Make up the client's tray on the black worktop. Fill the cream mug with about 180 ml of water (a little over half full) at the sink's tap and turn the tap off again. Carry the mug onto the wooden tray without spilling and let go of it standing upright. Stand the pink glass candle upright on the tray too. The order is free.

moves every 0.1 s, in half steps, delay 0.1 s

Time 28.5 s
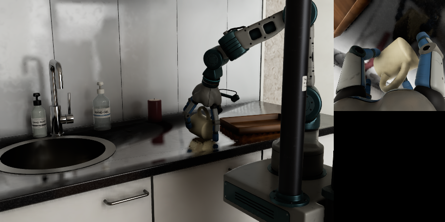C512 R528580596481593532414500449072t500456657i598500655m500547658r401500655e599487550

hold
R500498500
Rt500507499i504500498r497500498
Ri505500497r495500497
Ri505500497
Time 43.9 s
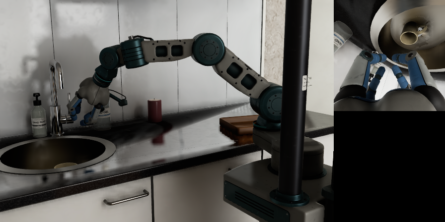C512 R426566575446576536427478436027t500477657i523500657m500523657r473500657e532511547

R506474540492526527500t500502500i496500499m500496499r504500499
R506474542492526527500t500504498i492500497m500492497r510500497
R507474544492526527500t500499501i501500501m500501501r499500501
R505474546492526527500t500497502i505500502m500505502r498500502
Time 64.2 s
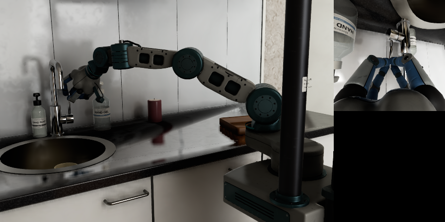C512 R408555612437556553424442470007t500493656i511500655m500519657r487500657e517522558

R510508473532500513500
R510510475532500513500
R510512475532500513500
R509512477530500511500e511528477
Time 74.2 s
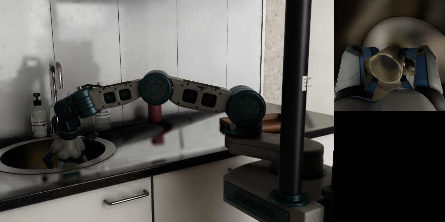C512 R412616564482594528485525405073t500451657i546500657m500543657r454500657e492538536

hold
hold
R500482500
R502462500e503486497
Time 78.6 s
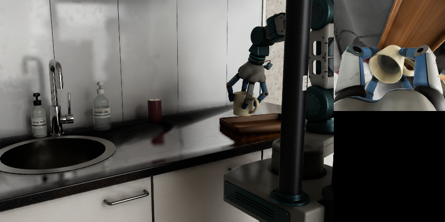C512 R575567625479594527490526404073t500451657i546500657m500543657r454500657e617487544

R511536503
R504536501
R500536500
R500532498
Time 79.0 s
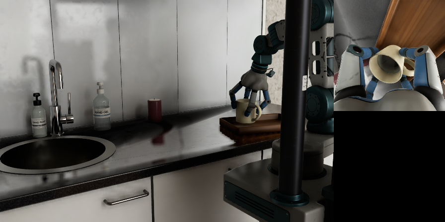C512 R576574626480594528490526404073t500451657i546500657m500543657r454500657e616487545

R500518498i466499488m501467486r534499488
hold
hold
hold
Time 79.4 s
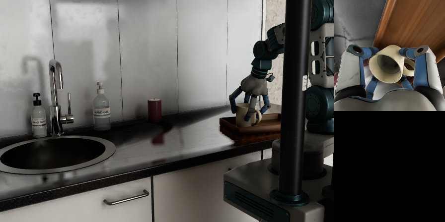C512 R576578626480594528490526404073t500451657i546500657m500543657r454500657e616488547

R500498498500498500500
R500502500t500517496i473499492m501475491r526499492
R500502500t500506499i491500498m500491498r509500498
R500500500t500499500i501500500m500501500r499500500
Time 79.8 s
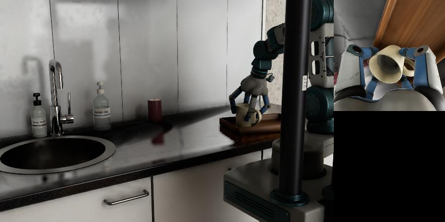C512 R576578626479594528491526404073t500450657i547500657m500543657r454500657e616488547

Rt500497500i503500500m500503500r497500500
Rt500496500i505500500m500505500r495500500
Rt500487500i515500500m500519500r485500500
Rt500487500m500517500
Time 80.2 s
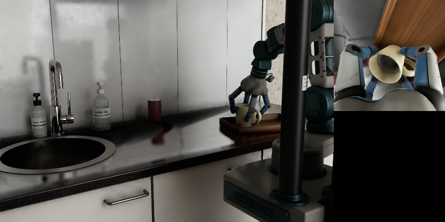C512 R576578626480594527491526404082t500446657i551500657m500547657r450500657e615488547

Rt500494500i509500500m500512500r490500500
Rr497500500
hold
hold
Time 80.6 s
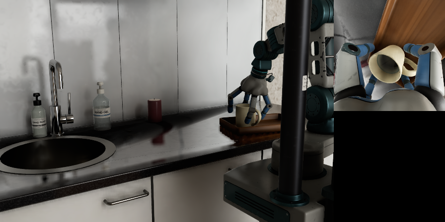C512 R576578626479594528491526404105t500437657i562500657m500561657r438500657e615488547

hold
hold
hold
R500496500
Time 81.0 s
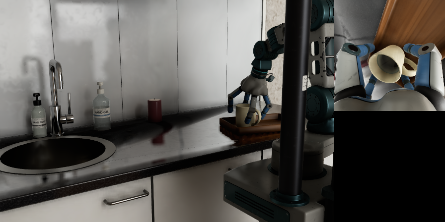C512 R576578626479594528491526404105t500438657i562500657m500561657r439500657e616488547

R501480498
R501458496
R501430496
R496416501
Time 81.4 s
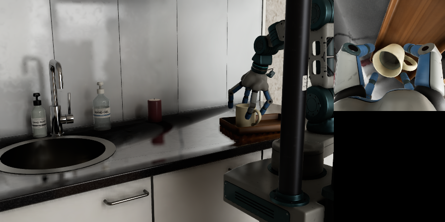C512 R576571625479594528491526404105t500438657i562500657m500561657r439500657e616487545

R470430528500500498500
R440454556
R421474573500500498500
R415484573501500498500
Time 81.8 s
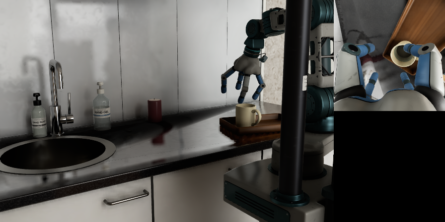C512 R568558633480594528491526404105t500438657i562500657m500561657r439500657e613487548

R412488567
R407492564503500497500e433522572
R403494559
R399496550
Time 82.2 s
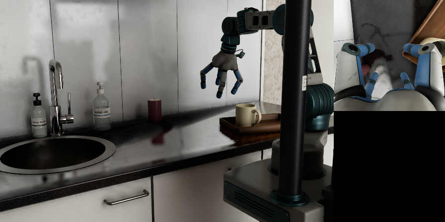C512 R546555649482594528492527404105t500438657i562500657m500561657r439500657e595492568

R396498544
R392500539
R392502531
R391506525
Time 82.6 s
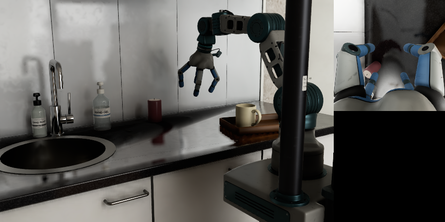C512 R523555657482594528492527404105t500438657i562500657m500561657r439500657e577498580

R389508517
R389510511500500502500
R394512504
R403512501
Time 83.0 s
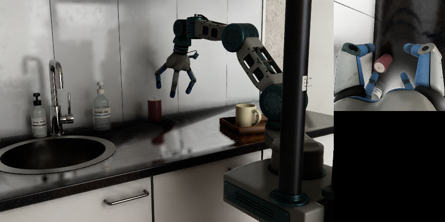C512 R503557659482594527492526404105t500438657i562500657m500561657r439500657e562504585

R423510498502500501500
R444508497
R473504498500502502500
hold
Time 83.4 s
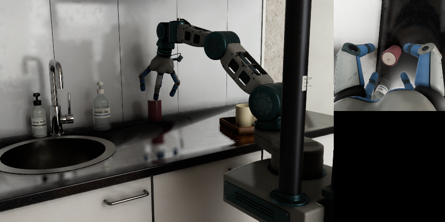C512 R488559659481594528491527404105t500438657i562500657m500561657r439500657e547510587

hold
R500498500
hold
R498502500t500506500i495500500m500495500r505500500
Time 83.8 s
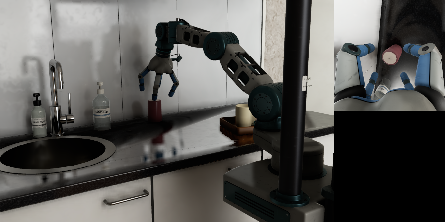C512 R487559659481594528490527404105t500438657i562500657m500561657r439500657e546511587

R497514505
R494528508t500506500i495500500m500495500r505500500
R492540508t500505500i495500500m500495500r505500500
R492546508t500501500i498500500m500498500r502500500e502520510
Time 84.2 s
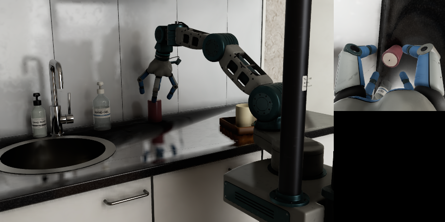C512 R486563660481594528491527404094t500444657i557500657m500557657r443500657e546512588

R495546505t500507500i489500499m500489499r511500499e506518509
R499544502t500502500i497500500m500497500r503500500
R500540500t500507500i490500499m500490499r510500499
R500536500t500499501i502500501m500502501r498500501
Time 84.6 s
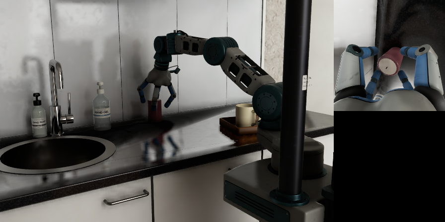C512 R485574661481594528491527404082t500449657i550500657m500550657r450500657e546516590

R500520502r497500500
Rt500497500
hold
Rr499500500
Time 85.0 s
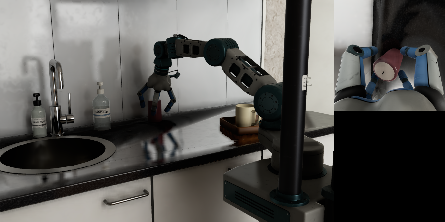C512 R485577661481594528491527404084t500448658i552500658m500551658r448500657e547516590

Rt500505500i495500500m500494500r505500500
Rr505500500
Rt500505500i495500499r505500500
Rt500505500i494500500m500494500r505500500
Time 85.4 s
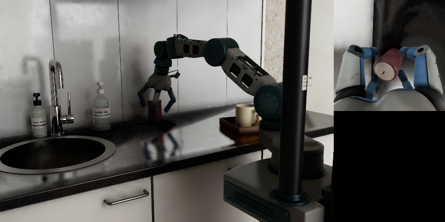C512 R485577661481594528491527404076t500452657i548500658m500547658r451500657e547516590

Rt500505500i495500500m500494500r505500500
Rt500505500i495500500m500494499r505500500
Rt500505500i495500500m500494500r505500500
Rt500505500i495500500m500494500r505500500
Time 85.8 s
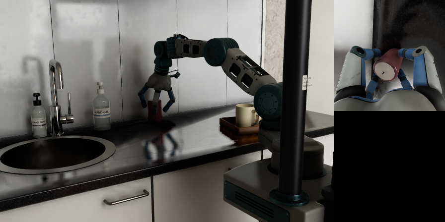C512 R485577661481594528491527404065t500458657i543500658m500541658r456500657e547516590

Rt500505500i495500500m500499500r505500500
R500500500t500501500i495500500r505500500
Rt500499500i495500500m500501499r499500500
Rt500504499i495500499m500493498r505500499
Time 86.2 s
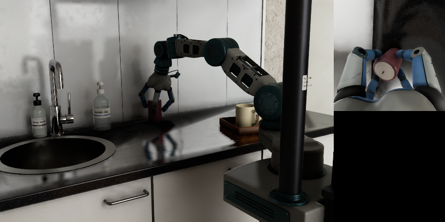C512 R485577661481594528491527404061t500460658i538500658m500541658r460500658e547516590

Rt500513496i484500494m500481494r517500494
Rt500520493i473500488m500471489r529500489
Rt500521492i469500486m500468487r532500487
Ri470500487r531500487
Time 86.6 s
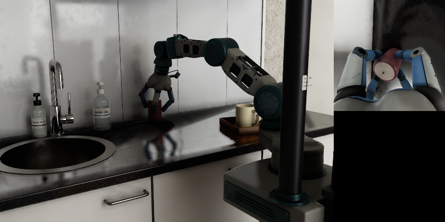C512 R485577661481594528491526404056t500463657i536500657m500538657r462500657e547516590

hold
Ri471500487
hold
R500496500
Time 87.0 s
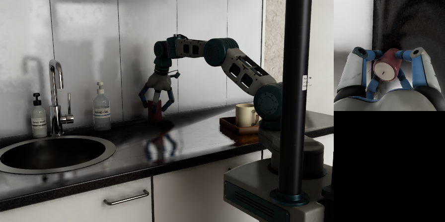C512 R485577661481594528491526404056t500463657i535500657m500538657r462500657e547516590

R500478500
R502456501
R519436502
R540432504500504500500
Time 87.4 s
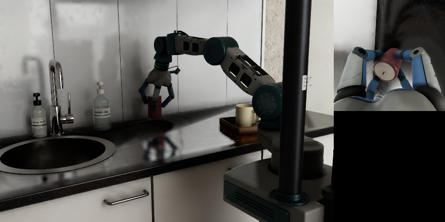C512 R486569661481594528491527404056t500463657i535500657m500538657r462500657e547514589

R573452511500508500500
R598480515500510500500
R612496518500512500500e583474494
R611496516500512500500
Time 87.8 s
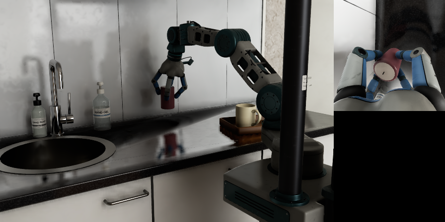C512 R503563664482594529485527405056t500463657i535500657m500538657r462500657e556509588

R611496514500510500500
R610498512500510500500
R611498508500512500500
R611496499498512500500
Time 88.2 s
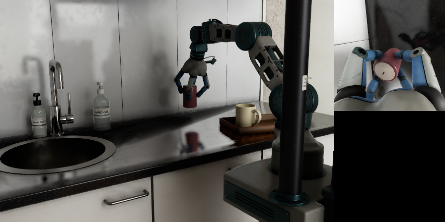C512 R527563667485594531477527407056t500463657i535500657m500538657r462500657e573503586

R611496489498512500500
R611496483500512498500
R607496474500512498500
R605496468500512500500
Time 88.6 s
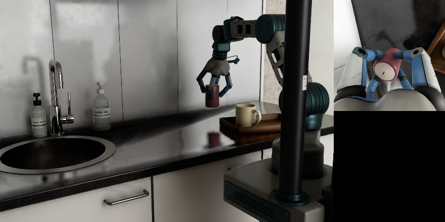C512 R551562665488594533468528409056t500463657i535500657m500538657r462500657e588498580

R603498458498512500500
R601498450498512500500e565482445
R595496443500512498500
R594496438498510499500
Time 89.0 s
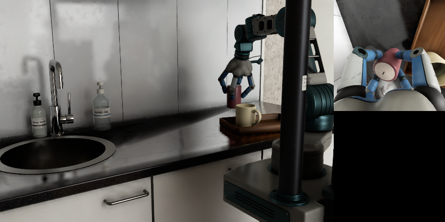C512 R575562654491594534459528413056t500463657i535500657m500538657r462500657e605491565

R589496437498510500500
R589498437498512500500
R587498437498512500500
R578502442500510500500
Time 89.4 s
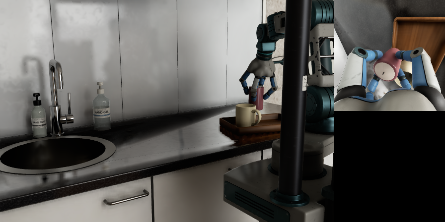C512 R593562642493594534453527416056t500463657i535500657m500538657r462500657e614489553

R561514456500506498500
R542526469498504499500
R521538485
R509544494
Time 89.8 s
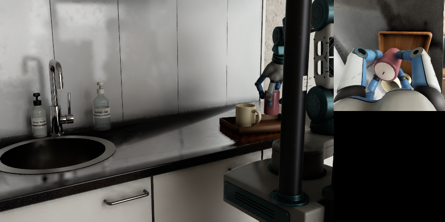C512 R604566634495594534449527418056t500463657i535500657m500538657r462500657e620487543

R501546498
R500542500
R500524500t500519493m501468486
hold
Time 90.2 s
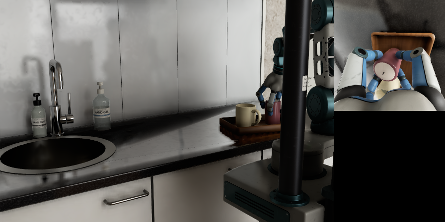C512 R605576633495594534449527418056t500463657i535500657m500538657r462500657e620488545

hold
hold
R500502500t500515495i478500491m501476490r523500491
Rt500505499i492500498m500492498r508500498
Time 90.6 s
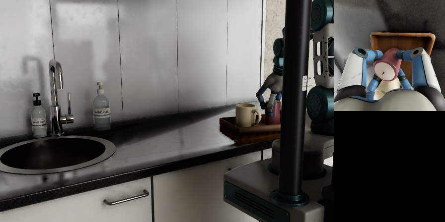C512 R605576633495594534449527418056t500463657i535500657m500538657r462500657e620488545

Rt500499500i501500500m500501500r499500500
Rt500497500i503500500m500503500r497500500
Rt500495500i505500500m500505500r495500500
Rt500484500i519500500m500517500r484500500
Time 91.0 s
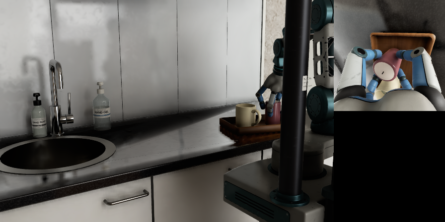C512 R605576633495594533449527418061t500460657i538500657m500540657r459500657e620488545

Rt500484500i517500500m500515500
Rt500490500i512500500m500510500r490500500
Rr497500500
Rt500501500
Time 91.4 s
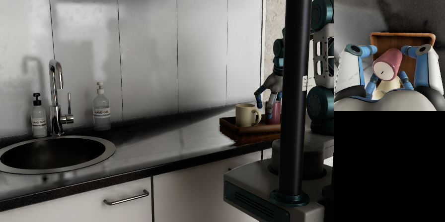C512 R605576633495594534449527418090t500445657i554500657m500554657r445500657e620488545

hold
hold
hold
hold
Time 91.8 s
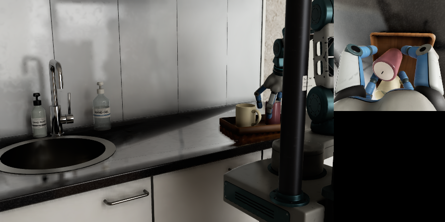C512 R605576633495594534449527418089t500445657i554500657m500554657r445500657e620488545

R500496498
R500480498
R499460496
R501436494
